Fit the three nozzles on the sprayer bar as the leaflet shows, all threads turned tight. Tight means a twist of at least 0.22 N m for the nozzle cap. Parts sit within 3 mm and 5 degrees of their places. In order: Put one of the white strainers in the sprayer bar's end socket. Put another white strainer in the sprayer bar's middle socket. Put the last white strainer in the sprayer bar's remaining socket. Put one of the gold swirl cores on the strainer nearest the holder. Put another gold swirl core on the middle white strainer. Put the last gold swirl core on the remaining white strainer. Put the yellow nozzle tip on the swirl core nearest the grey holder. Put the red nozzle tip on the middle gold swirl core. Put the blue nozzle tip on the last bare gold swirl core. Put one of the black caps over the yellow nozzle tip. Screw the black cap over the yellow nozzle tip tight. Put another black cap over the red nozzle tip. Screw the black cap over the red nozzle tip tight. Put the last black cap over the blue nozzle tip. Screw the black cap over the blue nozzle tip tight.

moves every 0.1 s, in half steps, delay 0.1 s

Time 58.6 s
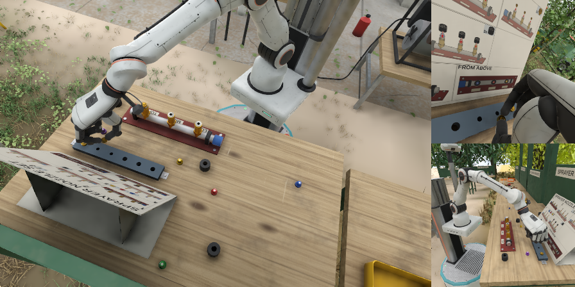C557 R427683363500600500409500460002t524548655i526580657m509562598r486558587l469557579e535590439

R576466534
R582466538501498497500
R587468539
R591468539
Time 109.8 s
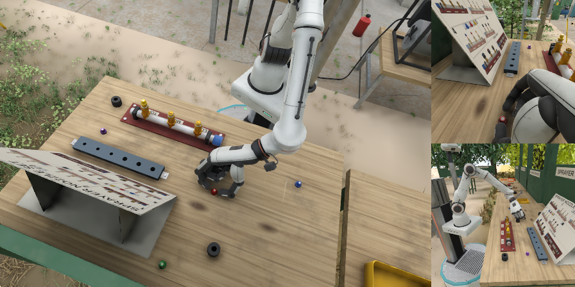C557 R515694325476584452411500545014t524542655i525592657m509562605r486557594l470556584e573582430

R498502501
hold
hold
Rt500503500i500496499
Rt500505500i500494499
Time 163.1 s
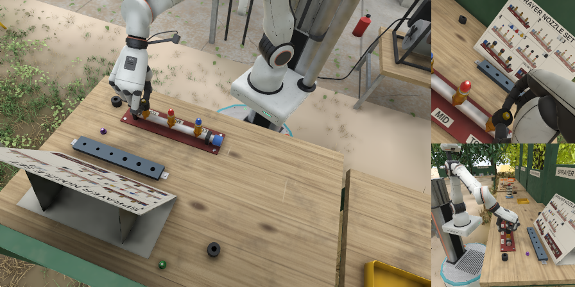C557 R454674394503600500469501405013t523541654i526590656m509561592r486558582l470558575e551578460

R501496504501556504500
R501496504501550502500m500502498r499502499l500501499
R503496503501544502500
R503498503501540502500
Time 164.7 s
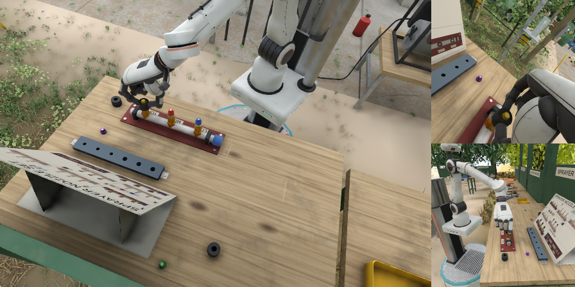C557 R455675395501600499405501532015t524541654i526590656m509564589r486561580l469560572e562575455

R503498501502594499500
R503498501501594497500
R503498501501594497500
R503498501501594497500
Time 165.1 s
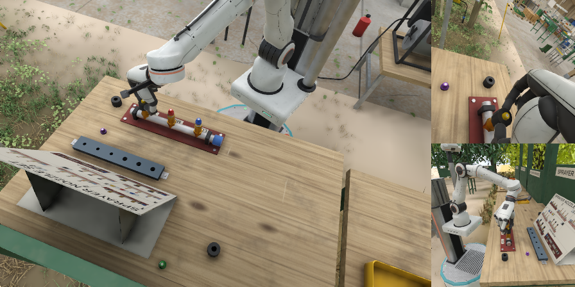C557 R455675395499600499449500586015t525541654i526590656m509564589r486561579l469560572e549583440

R503498501499590496500
R500498500499586496500
R501498502499578496500t501507498i501494498
R501498502499568498500t501500500i500499500
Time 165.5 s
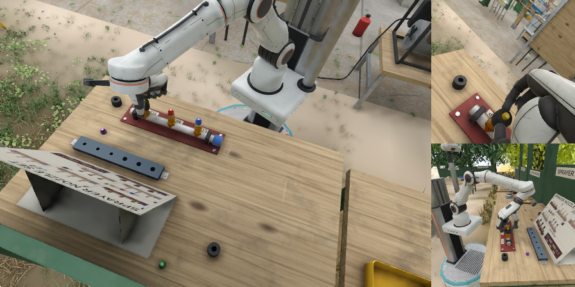C557 R456675395500600500516500599015t525540654i526589656m509564589r486561579l469560572e533596430

R501498502t500499500i500501500
R501500502499484496500t500499499i500502499
R501498504499446496500t500498499i500502499
R501498504497424499500t500498500i500502500
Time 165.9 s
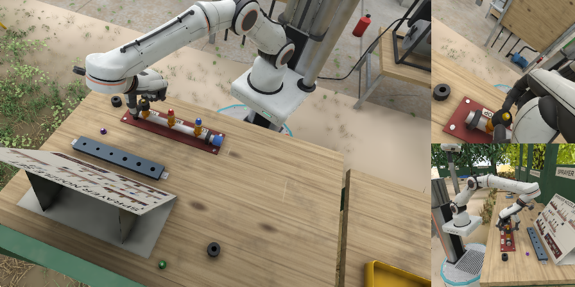C557 R456675395500600501539499592019t525538655i526591657m509564589r486561579l469560572e527602428

R501498504498414501500t499496501i499505500m500498506r500498505l501498505
R501498504499408503500t499497500m500497510l500498504
R501498502498408501500t499499500i499503500m500497511r500498509l501497508
R501496502498404501500t500502500i499501500m500500509r500498507l500499505
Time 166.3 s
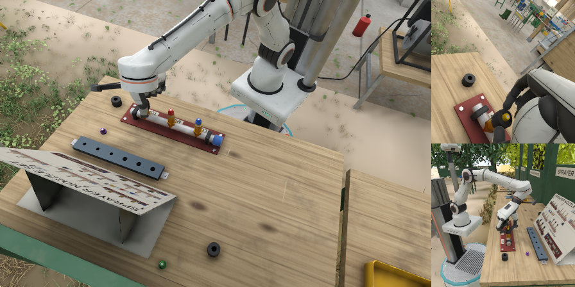C557 R455675395501600500487500599023t524535655i525595656m509562592r486560582l469558575e541589434

R500496500499406503500t500502500m500501506r500500505l500500504
R500498500499406503500r500500503l501500502
R501498502498406501500m500500502r500500503l501500502
R501498502498406501500l501500502
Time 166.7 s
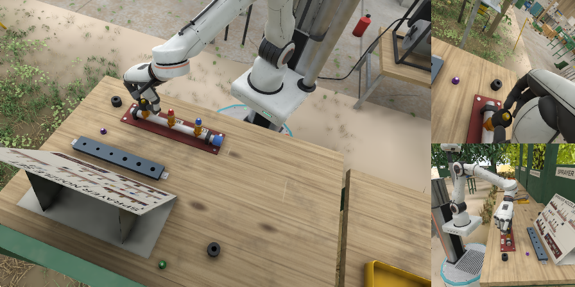C557 R455675395501600501420501561022t524536655i524597656m509562604r486558591l469556581e555579448

R501496502497414503500r500499502l500500502
R501498502496426501500
R501496502496436501500l501499501
R498496501496444501500l501499501
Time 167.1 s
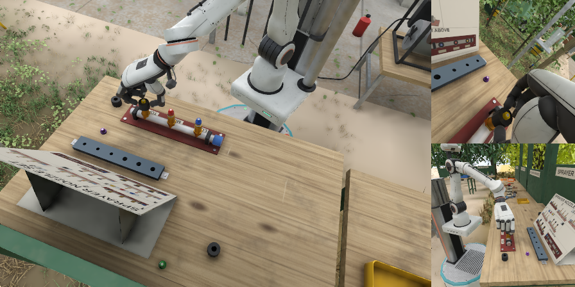C557 R455675395502600501400502501022t524536655i524597656m509561605r486557594l469556584e564574459

R498496501496452501500
R499498503496456501500
R499498503496458501500
R499498503498462501500
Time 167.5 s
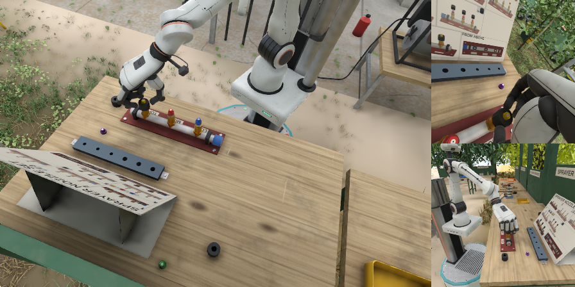C557 R454675395502600501407502463022t524536655i524597656m509561605r486557594l470555585e566574462

R498496501498462501500
R500498500498462501500
R498498501498458501500
R498498501497456499500
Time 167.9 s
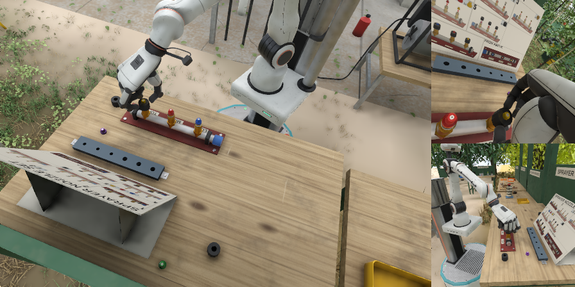C557 R454675395501600501422501437022t524536655i524597656m509561605r486557594l470555585e564574462

R500498500497452499500
R500498500497448499500
R500498500497440499500
R497498499497432499500
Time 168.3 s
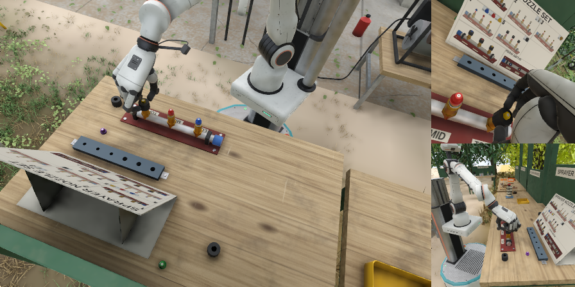C557 R454674395501600501449501414022t524536655i524597656m509561605r486557594l470555585e558576461

R499500498497424499500
R500500500499414498500
R500500500499414498500t500505500i500495500
R500500500499424496500
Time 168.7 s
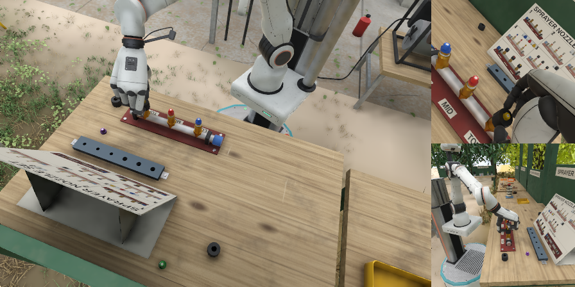C557 R454674394500600500505500400022t524536655i524597656m509561605r486557594l470555585e543581458

R500500500501444496500i500495500
Rt500498500i501495500
R502498499501494497500t499499499i500499499
Rt500505498i501495498m500500497r500501497l500501498
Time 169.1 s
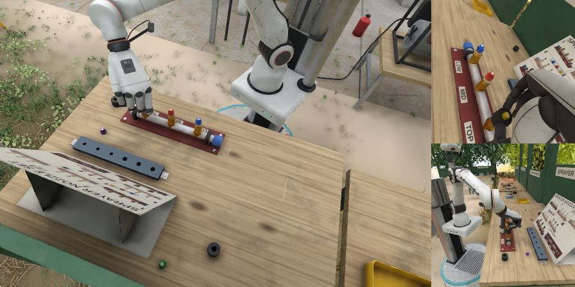C557 R454674394501600500544500410016t524539655i524592657m509561605r486557594l470555585e531588454

Rt501511496i502490495m500499495r500500496l501500496
R501498502500512500500t501512496i502488495r500500496l501501496
R501498502500536500500m500500495r500500496l501501496
R501498504498560501500t501513496i502487495m500500495r500500496l501501496
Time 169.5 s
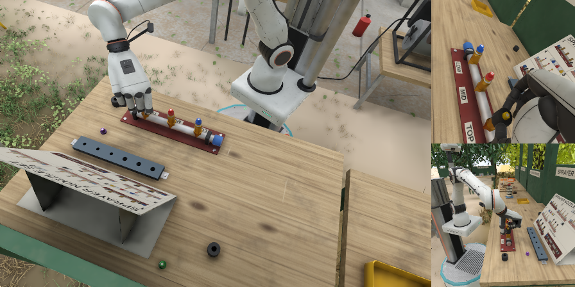C557 R454674394501600500541500409013t524541654i525590655m509561601r486557590l470556581e531588454

R501498504498578501500m500500496r500501496
R501498504501586502500t502513496m500500496r500501496l500501497
R501498504501582502500m500500496r500501496l500501497
R501498504499574504500m500500496r499501496l500501497
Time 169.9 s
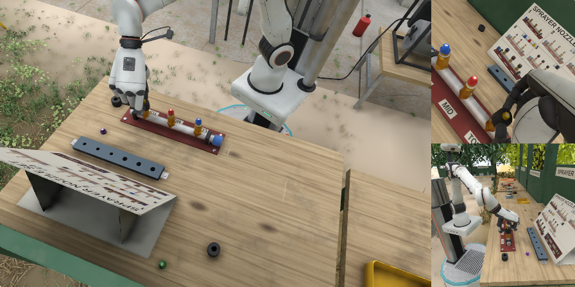C557 R454674394503600500488501401013t524541654i525590656m509561595r486558585l470557577e545580459

R503498503499566504500m500501497r499501497l500501497
R503498503501560502500
R503500503501552502500m500502498r500502498l500501498
R503500503501548504500
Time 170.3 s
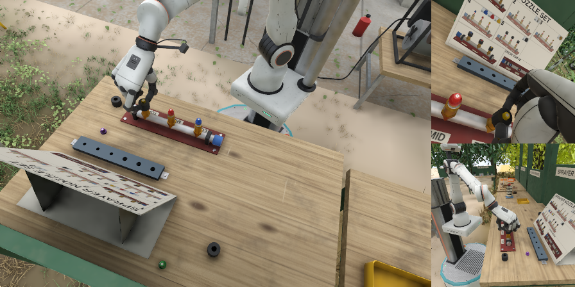C557 R454674395503600499441501419013t524541654i525590656m509562591r486559581l469559573e559575462

R503500503503544501500
R503500501503542501500
R503500501501540502500
R503500503501538502500
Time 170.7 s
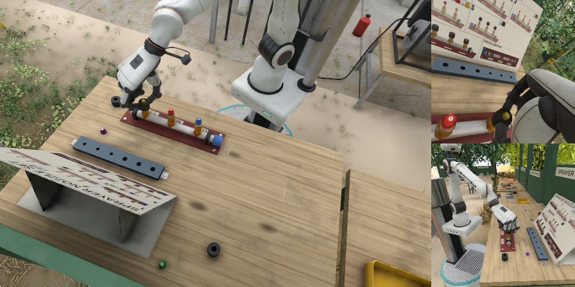C557 R454675395502600499417502444014t524541654i525590656m509563589r486560580l469560572e565574462

R503500501503540501500
R503500501502542499500
R503500503502544499500
R503500503502550499500
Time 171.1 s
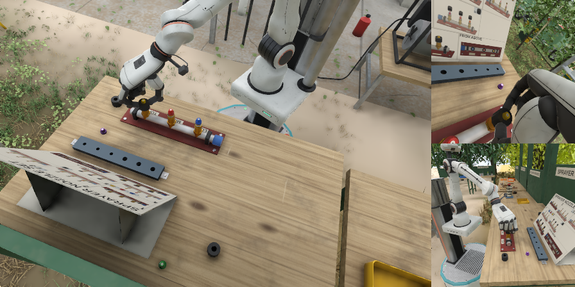C557 R454675395502600499405501468014t524541654i525590656m509563589r486560580l469560572e567574462

R503500501503550501500
R503500501503544501500
R501498502502534499500
R501500502502530499500
